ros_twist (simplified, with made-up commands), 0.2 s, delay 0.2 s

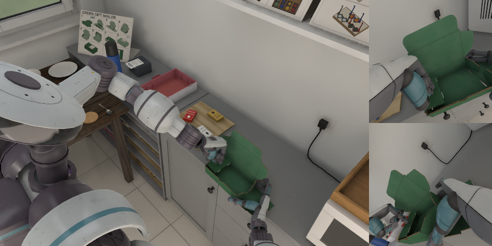R 689 -95 832, 11 99 -3, 99 -11 -4, 119, tips 0 -23 144, 30 160 130, 7 123 155. L 686 62 870, 8 -18 -98, -100 2 -8, 0, tips 29 -54 100, 26 -59 154, 8 -54 93. Base. Camera 6 -515 1958, 46 56 -69, 76 -64 -1

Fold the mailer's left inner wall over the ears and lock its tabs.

right_twist: {linear: {x: 0.000, y: 0.000, z: 0.000}, angular: {x: 0.00, y: 0.00, z: 0.00}}
right_gripper: {position: 0.119}
right_thumb: {thumb_x: 0.000, thumb_y: 0.000, thumb_z: 0.000}
right_index: {index_x: 0.000, index_y: 0.000, index_z: 0.000}
right_middle: {middle_x: 0.000, middle_y: 0.000, middle_z: 0.000}
left_twist: {linear: {x: 0.001, y: -0.014, z: -0.027}, angular: {x: 0.32, y: 0.12, z: 0.08}}
left_gripper: {position: 0.000}
left_thumb: {thumb_x: 0.000, thumb_y: 0.000, thumb_z: 0.000}
left_index: {index_x: 0.000, index_y: 0.000, index_z: 0.000}
left_middle: {middle_x: 0.000, middle_y: 0.000, middle_z: 0.000}
cmd_vel: {linear: {x: 0.000, y: 0.000}, angular: {z: 0.00}}
